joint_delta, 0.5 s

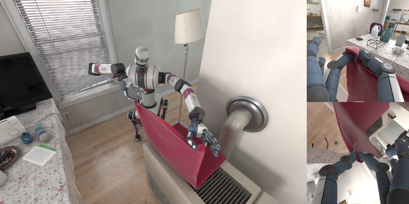R joints 156 20 88 84 109 58 148, 713 77 1100, 42 57 -71, -31 82 47, 0, tips 0 -10 143, 23 78 145, 0 5 147, -23 78 145. L joints 143 27 26 28 81 -16 -25, 1033 456 1085, 100 -4 2, -4 -100 0, 0, tips 0 9 144, 23 -77 145, 0 -4 148, -23 -78 145. Torso joints 38. Camera 1455 346 1615, -80 -16 -57, -18 98 -3

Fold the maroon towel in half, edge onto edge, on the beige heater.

R498497495506496500499500t500527484i500500500m500456464r500500500 L503506506516505512486500t500471482i500500500m500544464r500500500
